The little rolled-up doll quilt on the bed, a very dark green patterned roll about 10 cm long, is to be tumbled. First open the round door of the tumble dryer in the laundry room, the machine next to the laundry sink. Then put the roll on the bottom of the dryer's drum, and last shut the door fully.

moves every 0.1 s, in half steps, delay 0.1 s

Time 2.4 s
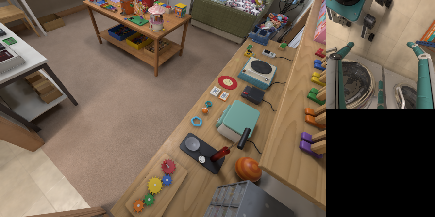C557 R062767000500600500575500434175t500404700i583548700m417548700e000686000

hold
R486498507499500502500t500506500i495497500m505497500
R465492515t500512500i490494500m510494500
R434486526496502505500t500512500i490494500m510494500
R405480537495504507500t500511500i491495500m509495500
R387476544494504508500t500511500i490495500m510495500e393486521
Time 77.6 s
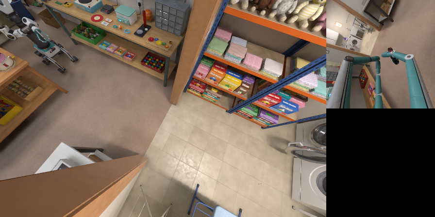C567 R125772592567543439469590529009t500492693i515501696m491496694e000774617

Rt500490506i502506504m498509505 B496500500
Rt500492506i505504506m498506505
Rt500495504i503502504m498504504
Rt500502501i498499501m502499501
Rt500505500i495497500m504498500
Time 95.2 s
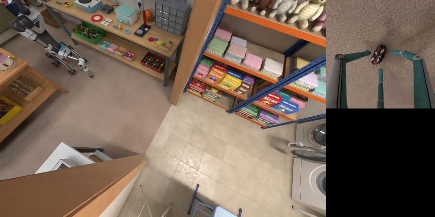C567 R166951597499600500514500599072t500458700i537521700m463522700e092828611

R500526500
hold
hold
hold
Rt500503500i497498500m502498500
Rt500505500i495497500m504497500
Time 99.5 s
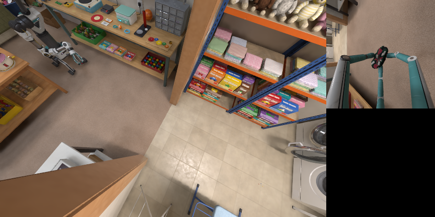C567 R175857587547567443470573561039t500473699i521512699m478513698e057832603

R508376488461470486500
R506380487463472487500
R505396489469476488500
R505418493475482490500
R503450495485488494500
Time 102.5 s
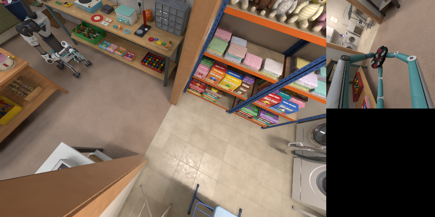C567 R211827564568542440469591528039t500472699i521511699m477512698e092831568

B566495500
B569496499
B571496499
Ri487486494m513486495 B573495500
B574495500
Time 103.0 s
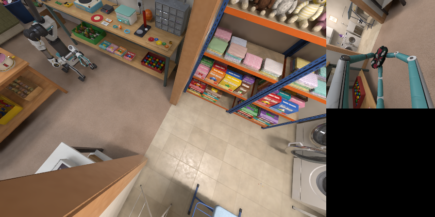C567 R242827545567542440469591528039t500472699i521511699m477512698e124831550

B575495500
B576495500
B576495500
B575495500
Ri488486495m513487495 B573495500
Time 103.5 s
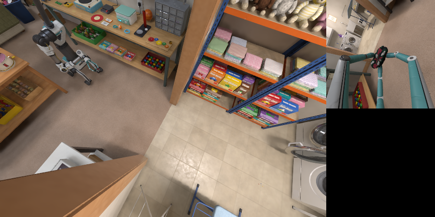C567 R277827525567542440469591528039t500472699i521511699m477511698e158831529

B571496500
B569496500
B567496500
B564496500
R499498502 B560496500
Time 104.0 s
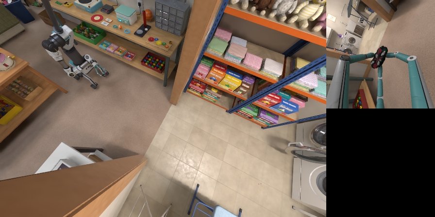C567 R309827506568542440469591528039t500472699i521511699m477511698e189831510

B555496500
B551496500
B546497500
B542497500
Rt500518495i489485495 B536498499
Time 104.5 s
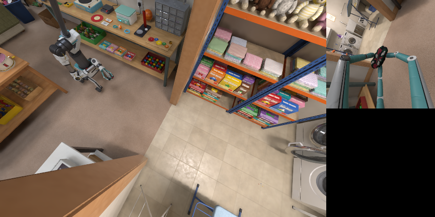C567 R333828492567542440469591528039t500472699i521511699m477511698e212831497

B531498499
B524499500
B519499501
B512499500
B506499500
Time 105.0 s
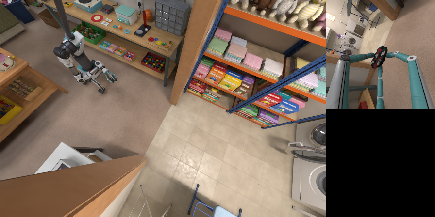C567 R345827485567542439469591528039t500471699i521510699m477511698e223831491

B503499500
B505499500
B510498500
B516497500
B521495500
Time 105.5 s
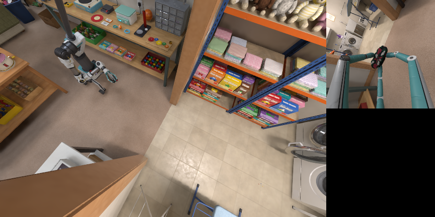C567 R347827482568542439469591528039t500471699i521510699m477511698e226831488

B526494500
B531493500
B535492499
B540491499
B544490500
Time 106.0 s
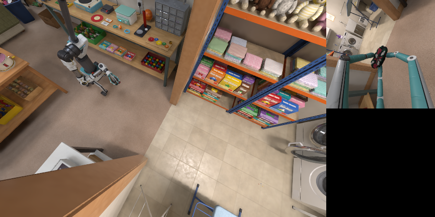C567 R360828472567542439469591528039t500471699i521510699m477511698e239831476

B549489500
Ri489487496m512487496 B552488500
B556487500
B559486500
B563486499
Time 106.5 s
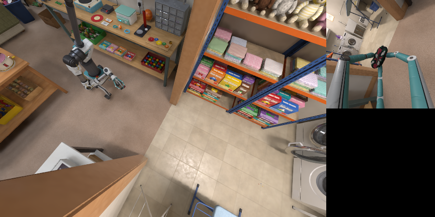C567 R381827454567542439469591528039t500472699i522510699m477511699e261831458

B565485499
B568485500
B570484500
B572484500
B572484500
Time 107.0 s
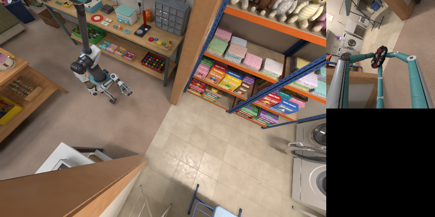C567 R409828430567542439469591528039t500472699i522510699m477511699e290831434

B573483500
B574483499
B575483499
B575483500
Rm511486495 B574483500
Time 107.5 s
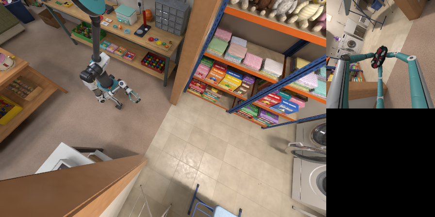C567 R440828404567542439469591529039t500472699i522510699m477511699e320831408

B573483500
B572484499
B571484500
B569484500
B566485500
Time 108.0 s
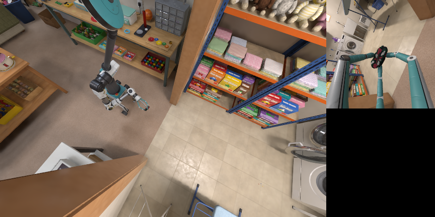C567 R470828378567542439469591529039t500471699i521510699m477511699e350831383

B563486499
B561486499
B558487500
B554488500
B550489500
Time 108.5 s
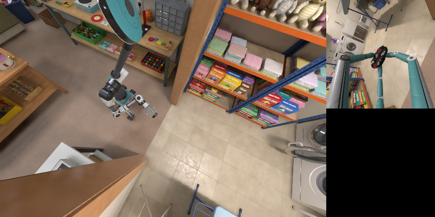C567 R495828356567542439469591529039t500471699i521510699m477511699e375831362

B546489500
B542490500
B537491500
B533493500
B528494500
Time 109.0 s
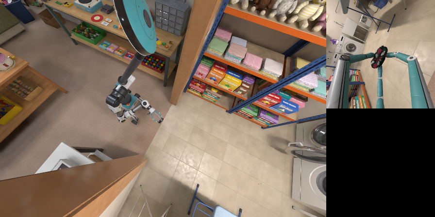C567 R513828341567542439469591529039t500471699i521510699m477511699e392831347

B523495500
B518496500
B513497499
B507498499
B503499500
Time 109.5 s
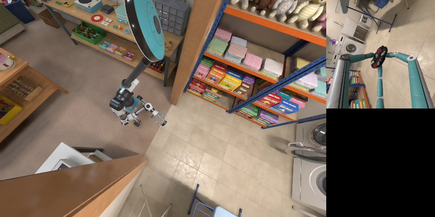C567 R521828334567542439469591529039t500471699i521510699m477511699e399831341

B503500501
B508500500
B514500500
B519500500
B524500500
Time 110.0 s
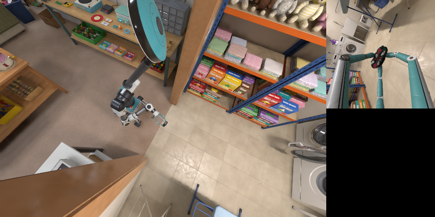C567 R525828332567542439469591529039t500471699i521510699m477511699e403831339

B529500500
B534500501
B539500501
B543500500
B548500500
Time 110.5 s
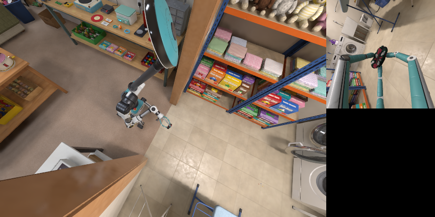C567 R540827325567542439469591528039t500471699i521510699m477511699e420831330

B552500501
B556500501
B559500501
B562500501
B565500501
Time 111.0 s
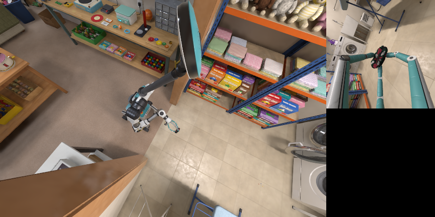C567 R566827311567542439469591528039t500471699i521510699m477511699e447831316

B568500500
B570500500
B572500501
B574501501
B575501501
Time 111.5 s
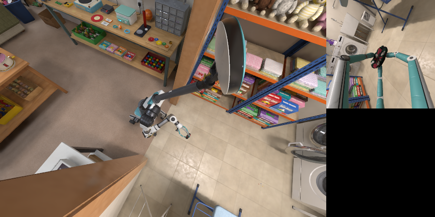C567 R599827295567542439469591528039t500471699i521510699m477511699e480831300

B576500501
B577500501
B577500501
B576500501
B575500501
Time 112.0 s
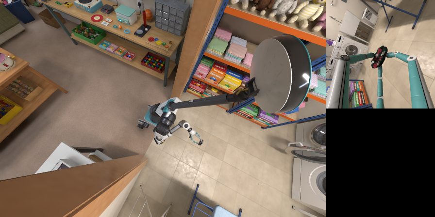C567 R636827277568542440469591528039t500471699i521510699m477511699e517831281

B575500501
B574500501
B572500501
B570500501
B567500501
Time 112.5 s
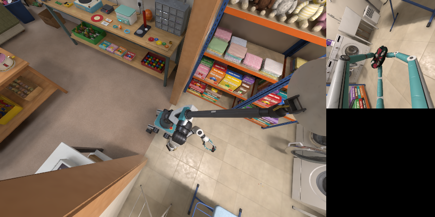C567 R671827260568542440468591528039t500471699i521510699m477511699e552831264

B564500501
B562500500
B559500500
B555500501
B551500501
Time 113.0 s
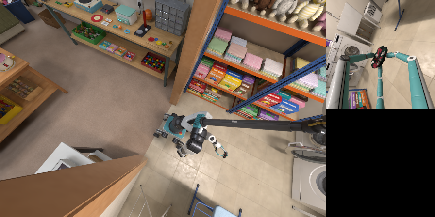C567 R701827245568542440468591528039t500471699i521510699m477511699e581831249

B547500501
B542500500
B537500500
B533500500
B529500501
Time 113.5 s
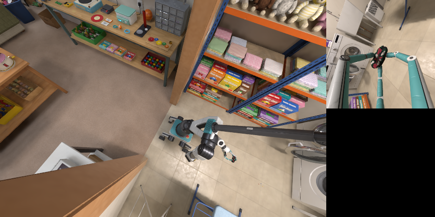C567 R721827235568542440468591528039t500471699i521510699m477511699e600831239

B524500501
B518500500
B512500500
B507500500
B504500500
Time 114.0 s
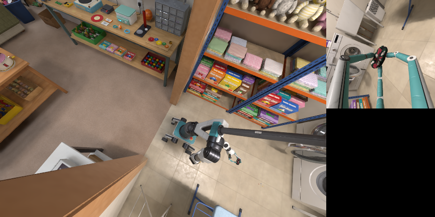C567 R731827231568542440468591528039t500471699i521510699m477511699e608831235

B506500501
B513500502
B522501503
B531501504
B539501506
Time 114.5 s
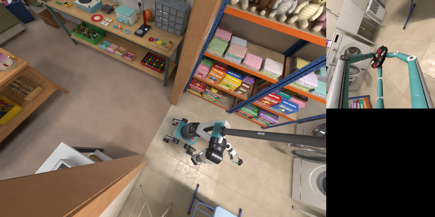C567 R737827229569542441468591528039t500471699i521510699m477511699e617831232

B546501507
B553501508
B558502509
B563502510
B567502510
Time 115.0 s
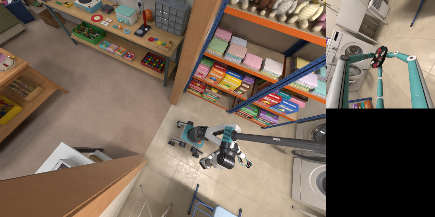C567 R764827222570542443467591527039t500471699i521510699m477511699e646831221

B570502510
B571502511
B572502511
B572502511
B571502510
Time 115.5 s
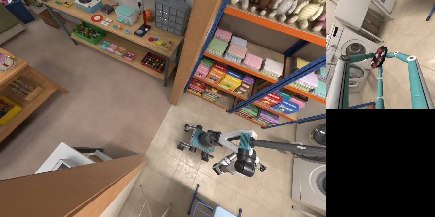C567 R802827213572542446466591526039t500471699i521510699m477511699e684831207

B568502510
B564502510
B559502509
B554502508
B548501507
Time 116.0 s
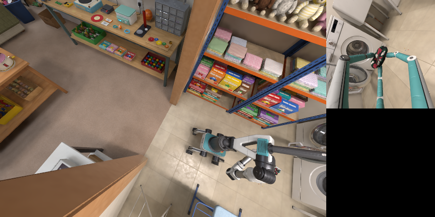C567 R837827206574542448465591524039t500471699i521510699m477511699e718831197

B542501507
B534501505
B525501504
B516500503
B508500501
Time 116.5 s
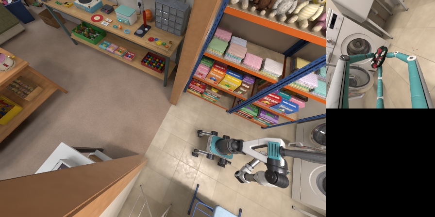C567 R856827203575542450465591524039t500471699i521510699m477511699e735831192

hold
hold
hold
hold
B501500500
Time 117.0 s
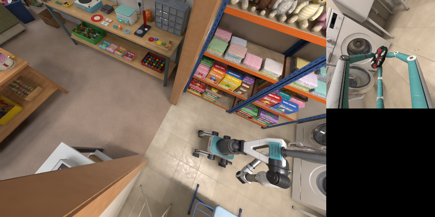C567 R857827203575542450465591524039t500471699i521510699m477511699e735831192

B505500501
B513499503
B521498505
B529497506
B537497507
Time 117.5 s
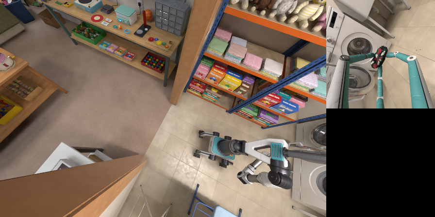C567 R864827202576542450465591523039t500471699i521510699m477511699e743831189

B544496509
B551496511
B556496512
B561496513
B565495514
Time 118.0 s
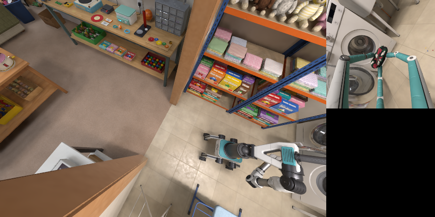C567 R890827197578542453464591522039t500471699i521510699m477511699e772831179

B569495515
B571494515
B572494515
B572494516
B572495516
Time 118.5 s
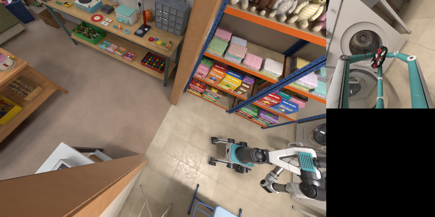C567 R928827193580542458463591520039t500471699i521510699m477511699e812831168

B571495515
B569495514
B566495514
B562496514
B557496513
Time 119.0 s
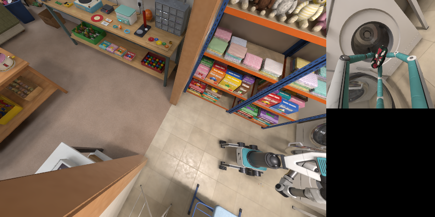C567 R966827191582542462462591518039t500471699i521510699m477511699e850831160

B551496511
B544496509
B537497508
B530497507
B523498505
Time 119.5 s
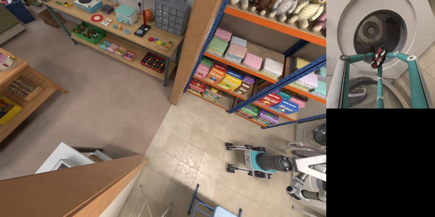C567 R991827191584542465461591516039t500471699i521510699m477511699e875831156

B514499503
B506500501
hold
hold
hold
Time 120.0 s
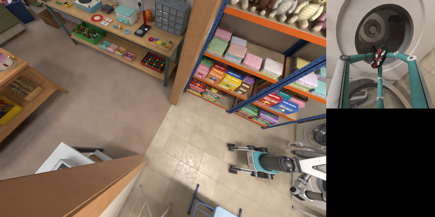C567 R996827191584542466461591516039t500471699i521510699m477511699e879831155

R511512491
R525524478
R546544461501498503500
R560556449502498504500
R571566439502498504500
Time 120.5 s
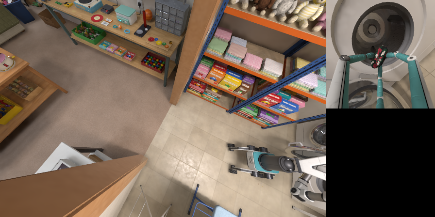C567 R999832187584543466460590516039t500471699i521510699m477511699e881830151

R573568436502498504500
R573570436502498504500
R575570437501498506500
R576566438501498506500
R579564442
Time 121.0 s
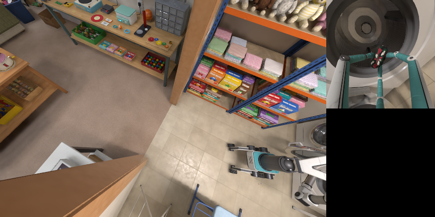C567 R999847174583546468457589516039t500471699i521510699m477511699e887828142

R581558449502498504500
R583554453502500504500
R585552454502500504500
R586552457502500504500
R584550459503500507500
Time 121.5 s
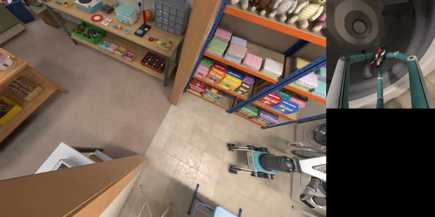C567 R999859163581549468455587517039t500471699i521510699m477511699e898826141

R582550459505500511500
R578550461507500515500
R577550463508498517500
R574550463508498520500
R572550462509500523500
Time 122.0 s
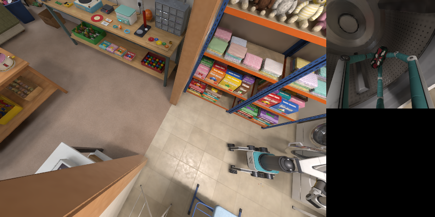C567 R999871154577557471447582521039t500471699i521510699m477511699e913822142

R565550469509500526500
R555550473511500530500
R545552477512500535500
R536550483514500539500
R528548488514500536500
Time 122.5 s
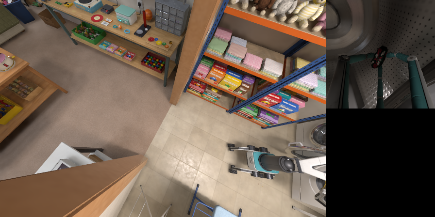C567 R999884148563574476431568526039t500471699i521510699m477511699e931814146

R520544492512500532500
R511542495509500526500
R506536499508500520500
R501536498506500516500
R500534500505500513500
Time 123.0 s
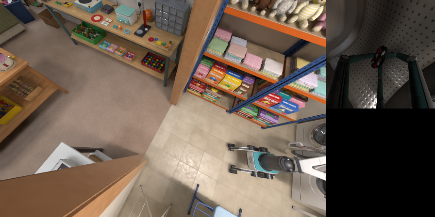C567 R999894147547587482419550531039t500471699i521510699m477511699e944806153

R498528499505500511500
R500516500503500507500
R497508501
hold
hold
